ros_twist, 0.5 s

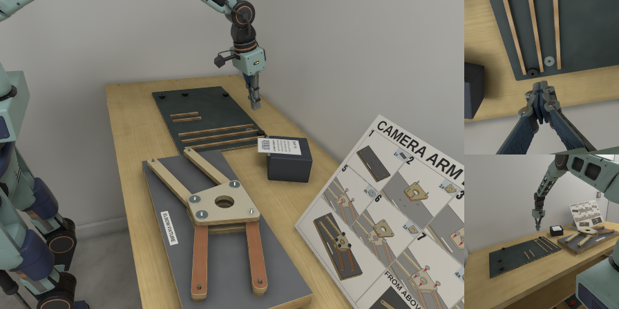R 737 -18 118, 27 4 -96, -12 99 1, 0. Base. Camera 302 -897 541, 33 78 -53, 93 -36 5

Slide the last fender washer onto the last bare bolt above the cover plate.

twist: {linear: {x: 0.041, y: 0.054, z: -0.117}, angular: {x: 0.00, y: -0.09, z: -0.20}}
gripper: {position: 0.000}
cmd_vel: {linear: {x: 0.000, y: 0.000}, angular: {z: 0.000}}
